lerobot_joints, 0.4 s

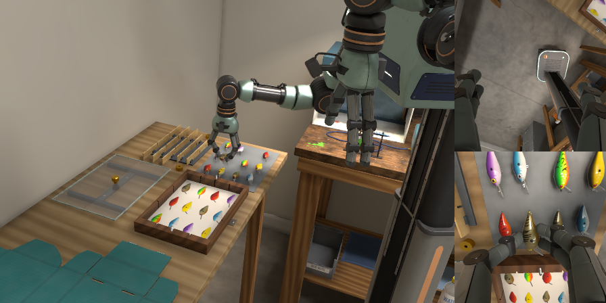R joints 4 16 93 16 -97 -153, 438 -328 70, 0 0 -100, -90 44 0, 17, tips 0 -17 145, 12 15 146, -12 17 147. L joints 12 117 140 -63 78 -46, 315 327 460, 0 0 -100, 0 -100 0, 126, tips 0 75 145, 12 -74 147, -12 -74 147. Torso joints 934. Base. Camera 587 967 763, -11 -88 -46, -99 9 7
{"right_j1.pos": 3.8, "right_j2.pos": 15.9, "right_j3.pos": 93.4, "right_j4.pos": 15.9, "right_j5.pos": -97.2, "right_j6.pos": -153.1, "right_grip.pos": 13, "right_thumb_x.pos": 0.0, "right_thumb_y.pos": -17.4, "right_thumb_z.pos": 145.5, "right_index_x.pos": 11.5, "right_index_y.pos": 15.3, "right_index_z.pos": 146.2, "right_middle_x.pos": -11.5, "right_middle_y.pos": 17.2, "right_middle_z.pos": 146.7, "left_j1.pos": 11.5, "left_j2.pos": 117.0, "left_j3.pos": 139.8, "left_j4.pos": -63.3, "left_j5.pos": 77.9, "left_j6.pos": -45.9, "left_grip.pos": 100, "left_thumb_x.pos": 0.0, "left_thumb_y.pos": 75.1, "left_thumb_z.pos": 145.4, "left_index_x.pos": 11.5, "left_index_y.pos": -74.1, "left_index_z.pos": 146.5, "left_middle_x.pos": -11.5, "left_middle_y.pos": -74.1, "left_middle_z.pos": 146.5, "t1.pos": 934.1, "forward.pos": 0.0, "left.pos": 0.0, "turn_left.pos": 0.0}

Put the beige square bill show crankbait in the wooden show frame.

{"right_j1.pos": 18.5, "right_j2.pos": 0.8, "right_j3.pos": 76.4, "right_j4.pos": 0.6, "right_j5.pos": -94.9, "right_j6.pos": -154.3, "right_grip.pos": 1, "right_thumb_x.pos": 0.0, "right_thumb_y.pos": -4.9, "right_thumb_z.pos": 141.0, "right_index_x.pos": 11.5, "right_index_y.pos": 6.8, "right_index_z.pos": 143.7, "right_middle_x.pos": -11.5, "right_middle_y.pos": 6.7, "right_middle_z.pos": 143.2, "left_j1.pos": 11.6, "left_j2.pos": 116.9, "left_j3.pos": 139.9, "left_j4.pos": -63.3, "left_j5.pos": 77.9, "left_j6.pos": -45.8, "left_grip.pos": 100, "left_thumb_x.pos": 0.0, "left_thumb_y.pos": 75.1, "left_thumb_z.pos": 145.4, "left_index_x.pos": 11.5, "left_index_y.pos": -74.1, "left_index_z.pos": 146.5, "left_middle_x.pos": -11.5, "left_middle_y.pos": -74.1, "left_middle_z.pos": 146.5, "t1.pos": 934.1, "forward.pos": 0.0, "left.pos": 0.0, "turn_left.pos": 0.0}
